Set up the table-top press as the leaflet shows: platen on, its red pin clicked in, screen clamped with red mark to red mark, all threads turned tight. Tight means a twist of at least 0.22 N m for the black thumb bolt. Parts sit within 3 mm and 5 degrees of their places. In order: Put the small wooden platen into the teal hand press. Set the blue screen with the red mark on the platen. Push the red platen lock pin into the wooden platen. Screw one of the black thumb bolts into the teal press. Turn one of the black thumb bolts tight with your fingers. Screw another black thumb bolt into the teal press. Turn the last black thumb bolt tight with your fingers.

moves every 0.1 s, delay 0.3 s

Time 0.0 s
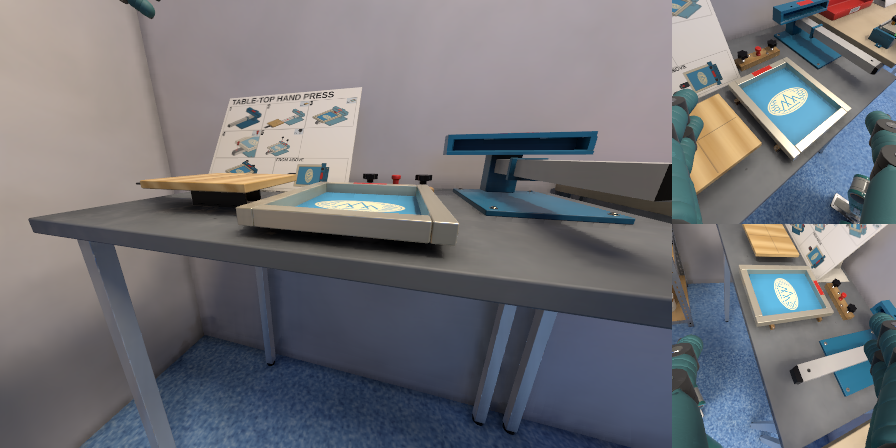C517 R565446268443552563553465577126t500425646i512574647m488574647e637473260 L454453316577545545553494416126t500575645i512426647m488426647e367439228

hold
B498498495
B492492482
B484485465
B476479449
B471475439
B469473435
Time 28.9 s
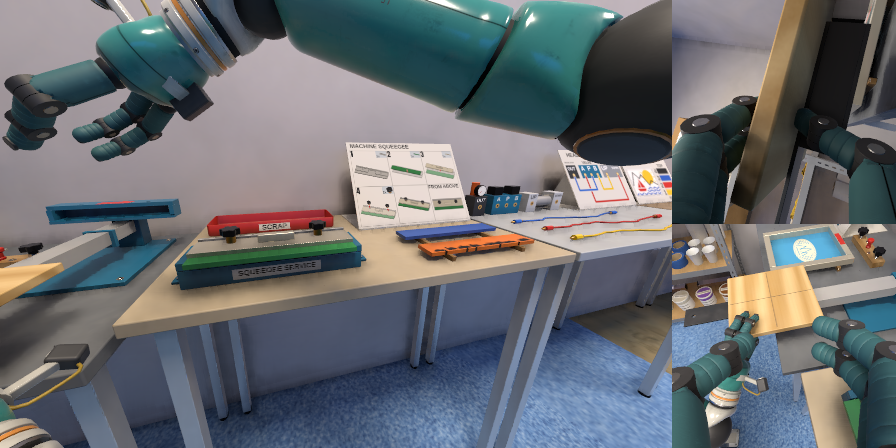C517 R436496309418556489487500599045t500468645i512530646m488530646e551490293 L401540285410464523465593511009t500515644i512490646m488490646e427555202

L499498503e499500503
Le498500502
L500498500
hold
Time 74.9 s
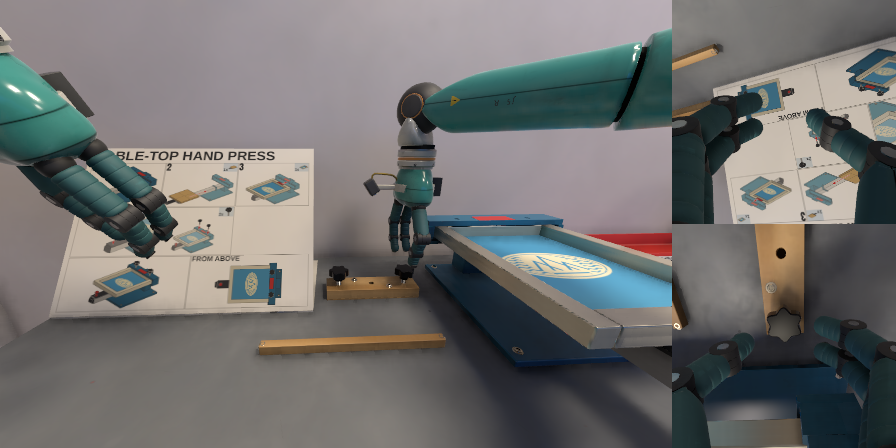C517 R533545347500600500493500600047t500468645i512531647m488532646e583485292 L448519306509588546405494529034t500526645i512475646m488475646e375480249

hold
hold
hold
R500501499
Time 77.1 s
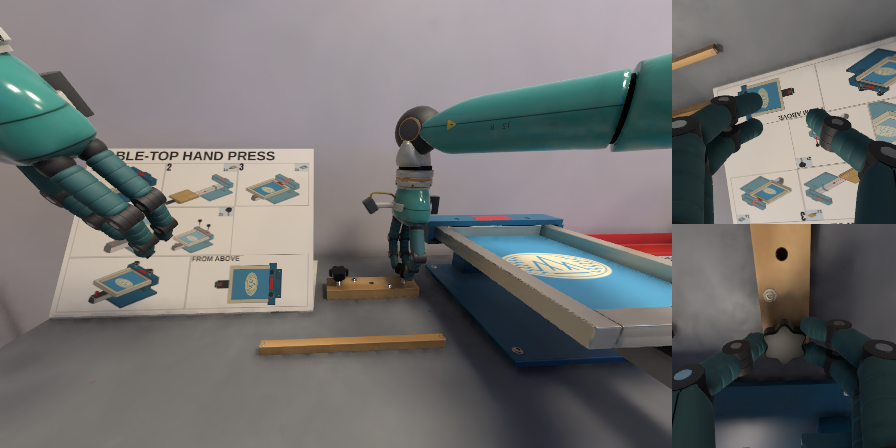C517 R533546347500600500493500600026t500478645i512521646m488522646e583485292 L448518306509588546405494529034t500526645i512475646m488475646e375480249

R501442501t500523490m500482493
R505445501499501500500t500524490
R512452502i500480493m500481493
R528471505500503500500t500525489i500480492
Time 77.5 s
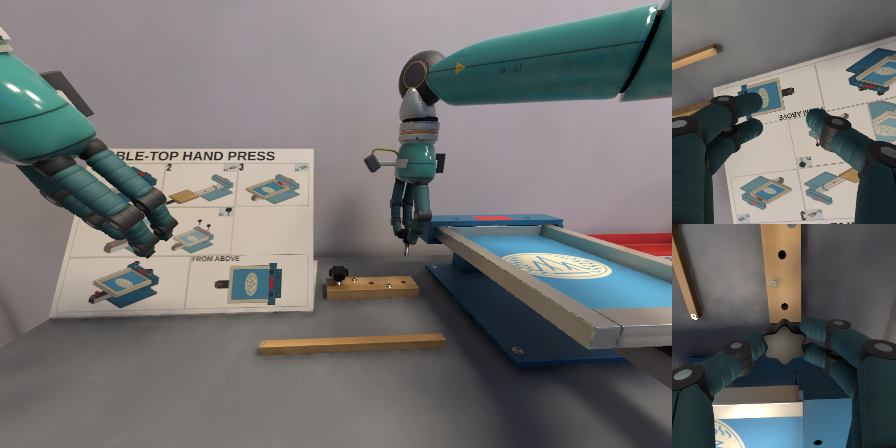C517 R532525347500600500493500600025t500478645i512520646m488521646e583473293 L448518306509588546405494529034t500526645i512475646m488475646e375480249

R544488508500505500500i500479492
R552498509500505500500t500526488m500480492
R554498510500505500500m500479492
R553498509500505500500
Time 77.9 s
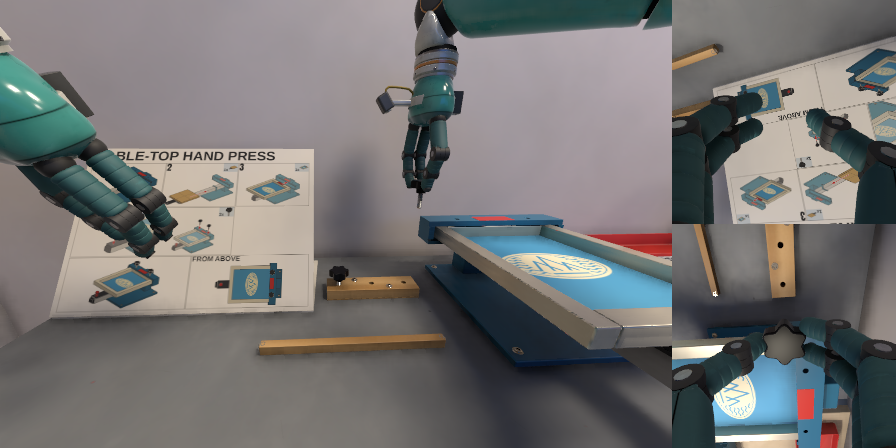C517 R541508349500600500497500600025t500478645i512520646m488521646e588466291 L448519306509588546405494529034t500526645i512475646m488475646e375480249

R553498509500505500500t500527487i500478491m500478491
R553499510500505499500t500528487i500477491
R553499510500506499500
R552498510501506500500t500528486i500476490m500477490
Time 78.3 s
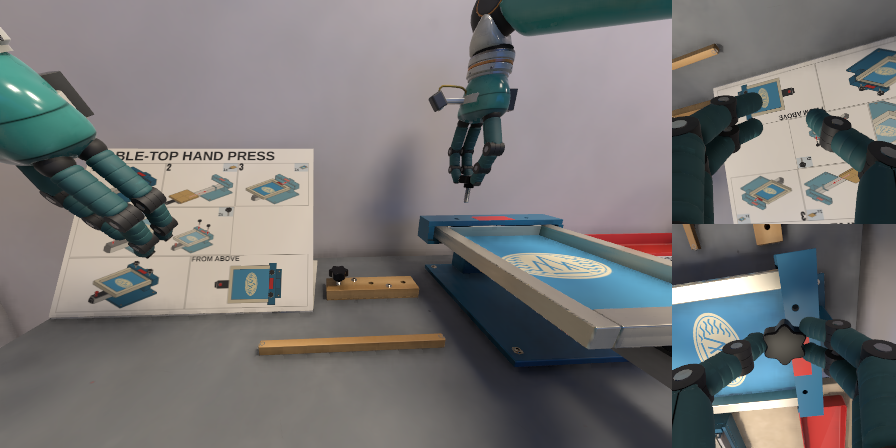C517 R564507353499600499505501600025t500478645i512520646m488521646e597465287 L448518306509588546405494529034t500526645i512475646m488475646e375480249

R549498509501505500500
R530499505
R510500502500501499500
hold
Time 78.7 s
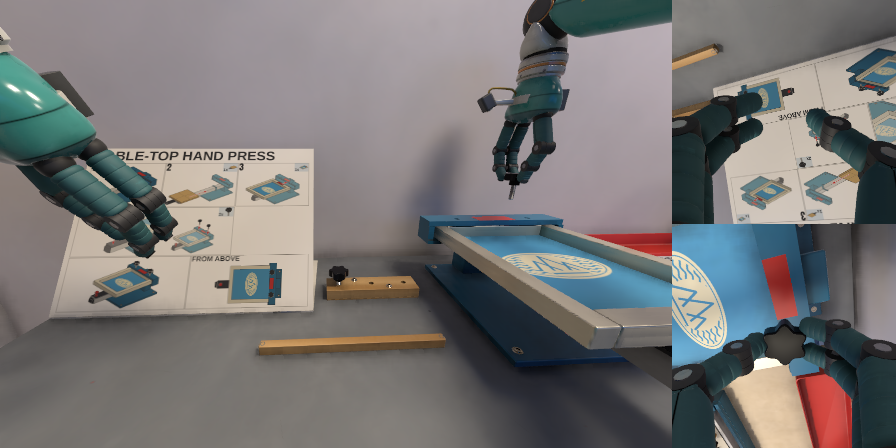C517 R587507357499600500513500599025t500479644i512520646m488521646e600463285 L448518306509588546405494529034t500526645i512475646m488475646e375480249

hold
hold
hold
R500507499
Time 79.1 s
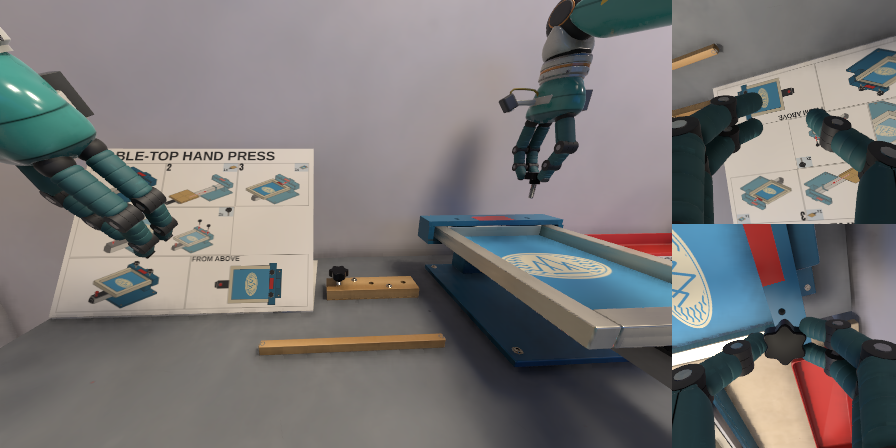C517 R592507358500600499515501599025t500479644i512520646m488521646e600463286 L448519306509588546405494529034t500526645i512475646m488475646e375480249

R500514498501500500500
R500518498
R500516498
R499510498
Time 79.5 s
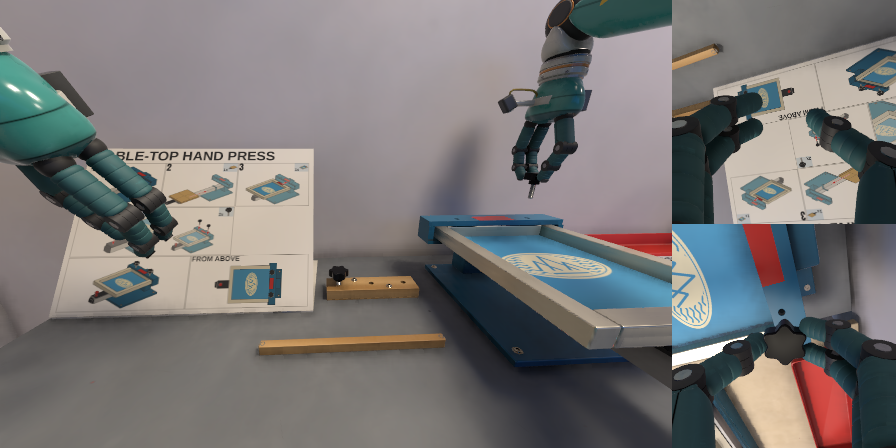C517 R592509358500600500514500599025t500479644i512520646m488521646e602465285 L448519306509588546405494529034t500526645i512475646m488475646e375480249

hold
hold
hold
hold
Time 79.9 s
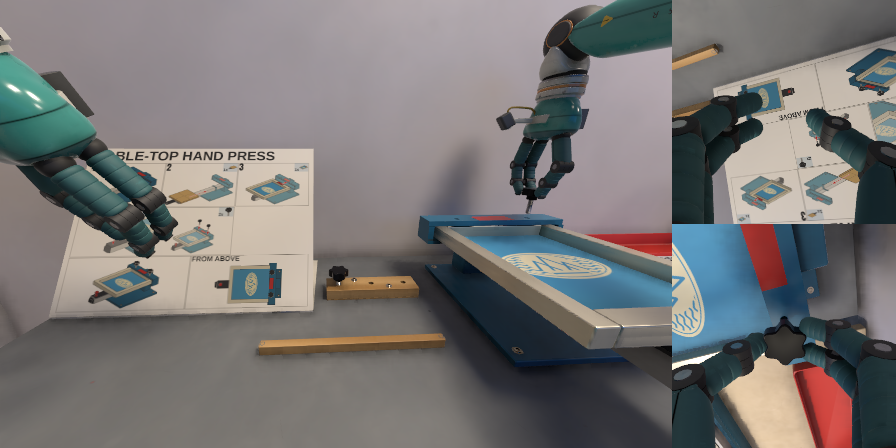C517 R592514357500600501514499599025t500479644i512520646m488521646e604467284 L448519306509588546405494529034t500526645i512475646m488475646e375480249

R501502500
R501504500
R500505500
R500504500
R500504501
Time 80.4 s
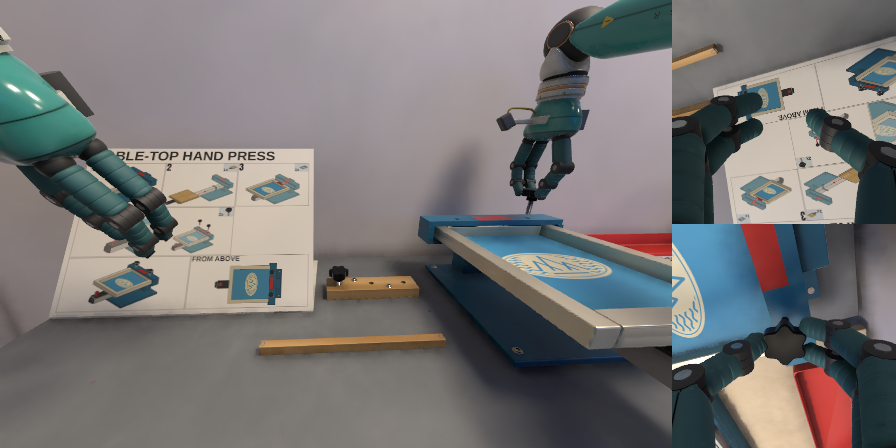C517 R592515357500600500515500599025t500479644i512520646m488521646e604467284 L448519306509588546405494529034t500526645i512475646m488475646e375480249

R500504500
R500504500
R500503500
R500503500
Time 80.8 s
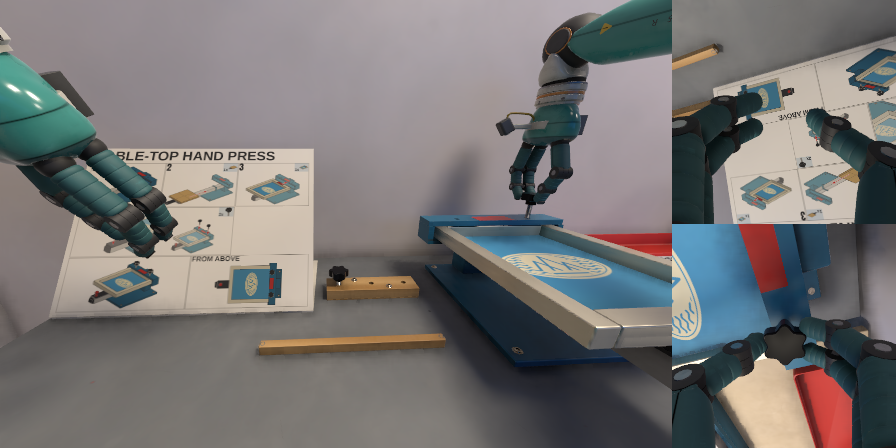C517 R592517357500600500514500599025t500479644i512520646m488521646e604468284 L448519306509588546405494529034t500526645i512475646m488475646e375480249

R500504500
R500504500
R500505500t500527488m500476490
R500500500
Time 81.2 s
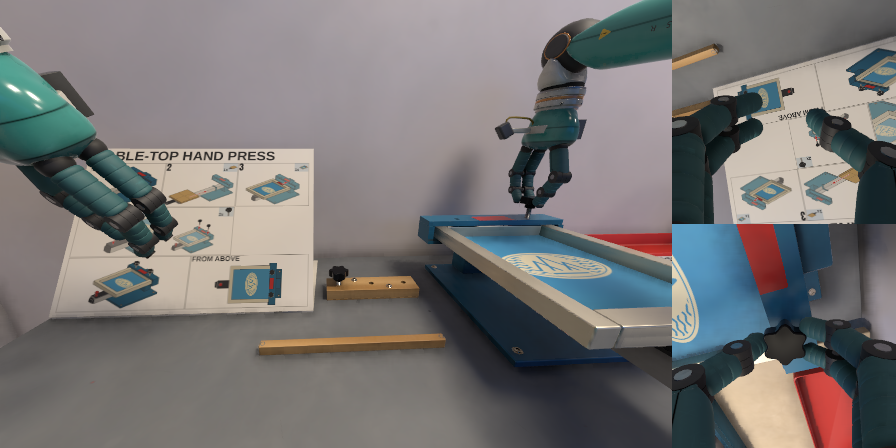C517 R592518357500600501515499599025t500479644i512520646m488521646e604469284 L448518306509588546405494529034t500526645i512475646m488475646e375480249

hold
hold
hold
hold
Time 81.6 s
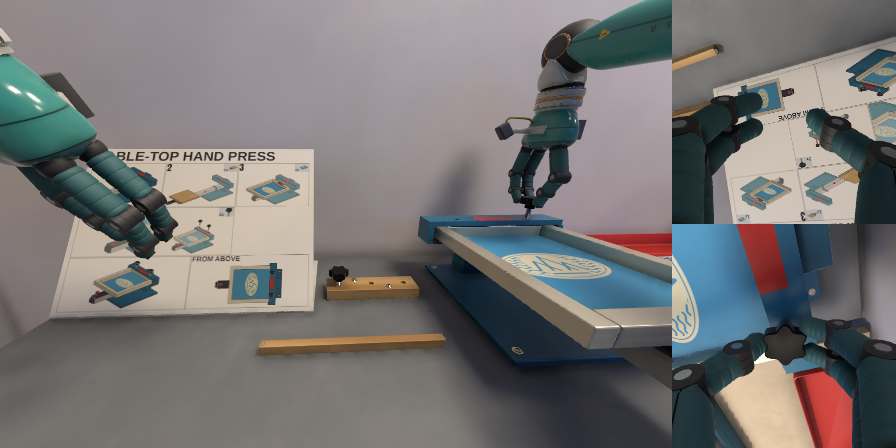C517 R592518357500600500514500599025t500479644i512520646m488521646e604469284 L448519306509588546405494529034t500526645i512475646m488475646e375480249

hold
R500500500499524500500
R500500500499548500500
R500500500499557500500
R500500500500558500500
